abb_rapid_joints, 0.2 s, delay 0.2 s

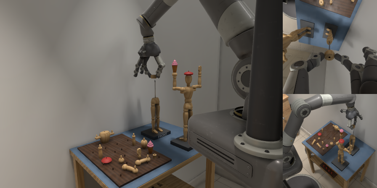R joints -9 29 -4 79 -32 79 -44, 695 12 364, 11 -18 -98, 87 50 1, 30, tips 0 -29 176, 30 106 170, 0 25 178, -30 106 170. Torso joints 791. Camera -278 472 454, 91 -36 -19, -37 -93 -3
MoveAbsJ [-8.8,28.8,-4.2,79.0,-32.2,79.1,-43.8], vmax, fine, tool0;
g_MoveTo 30.3;
Set_thumb [0.0,-29.0,175.7];
Set_index [30.3,106.4,170.3];
Set_middle [0.0,24.6,178.1];
Set_ring [-30.3,106.2,170.2];
Set_torso [791.4];

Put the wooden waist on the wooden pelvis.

MoveAbsJ [-8.0,29.4,-4.4,78.3,-32.1,78.8,-44.6], vmax, fine, tool0;
g_MoveTo 15.1;
Set_thumb [0.0,-25.8,174.7];
Set_index [30.3,106.7,170.3];
Set_middle [0.0,18.8,176.2];
Set_ring [-30.3,106.5,170.3];
